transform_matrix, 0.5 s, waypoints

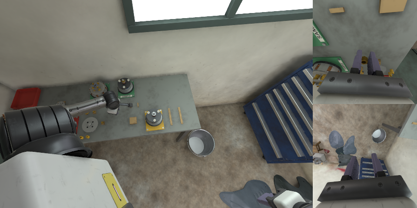R 400 -230 429, 0 0 -100, 16 99 0, 35. L 170 476 78, -9 9 -99, -69 -72 0, 18. Base. Head 54 65. Camera 195 49 899, 24 34 -91, 81 -58 0
right matrix: -0.986 0.165 0.005 0.400 0.165 0.986 0.004 -0.230 -0.004 0.005 -1.000 0.429; gripper: 0.035
left matrix: 0.718 -0.690 -0.090 0.170 -0.685 -0.723 0.087 0.476 -0.125 -0.001 -0.992 0.078; gripper: 0.018
base: 0.000 0.000 0.000
head: 0.950 1.136

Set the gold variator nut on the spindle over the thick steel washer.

right matrix: -0.986 0.165 0.005 0.400 0.165 0.986 0.005 -0.230 -0.004 0.005 -1.000 0.429
left matrix: 0.232 -0.972 -0.027 0.277 -0.965 -0.234 0.120 0.369 -0.123 -0.002 -0.992 0.140; gripper: 0.012
